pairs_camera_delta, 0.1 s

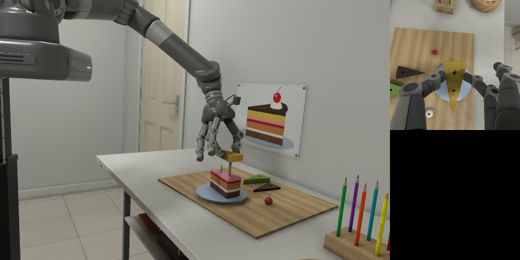R 107 67 925, 22 94 -28, -80 1 -60, 37, tips 0 -33 176, 30 95 176, 0 28 178, -30 94 176. Base. Camera 365, 6 -99 -15

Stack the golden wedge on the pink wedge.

position x=-1 y=+9 z=+2 rotation rx=+0.1 ry=+0.0 rz=+0.0 grip=-15 thumb thumb_x=+0 thumb_y=+14 thumb_z=-4 index index_x=+0 index_y=+0 index_z=+0 middle middle_x=+0 middle_y=-21 middle_z=-7 ring ring_x=+0 ring_y=+0 ring_z=+0 | base forward=+0 left=+0 turn_left=+0.0
